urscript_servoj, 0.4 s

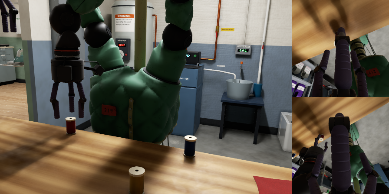R joints -10 16 13 85 -21 72 18, 531 -173 1172, 0 0 -100, 0 -100 0, 102. L joints -22 29 25 95 -28 43 44, 475 2 963, 0 0 -100, 0 -100 0, 58. Torso joints 266. Camera 1004 427 1166, -91 -35 -23, -36 93 2
servoj([-0.1820, 0.2721, 0.2236, 1.4837, -0.3639, 1.2481, 0.3123]) # right
rq_move(0) # right
servoj([-0.3839, 0.5066, 0.4277, 1.6588, -0.4846, 0.7437, 0.7756]) # left
rq_move(109) # left
set_torso([0.266])

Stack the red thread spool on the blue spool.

servoj([-0.3622, 0.5449, 0.4544, 1.6441, -0.5200, 0.6954, 0.7976]) # left
